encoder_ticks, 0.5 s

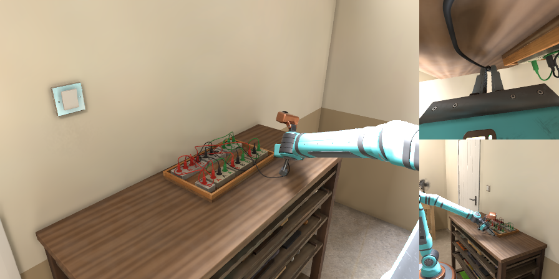R joints 8 -14 128 -61 31 81, 614 -176 43, 61 -54 -58, 68 73 4, 11. Base. Camera -187 695 632, 77 -48 -41, -54 -84 -1
2135,1889,3507,1352,2401,2969,11,0,0,2048

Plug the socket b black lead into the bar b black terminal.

2112,1973,3225,1781,2720,2931,0,0,0,2048
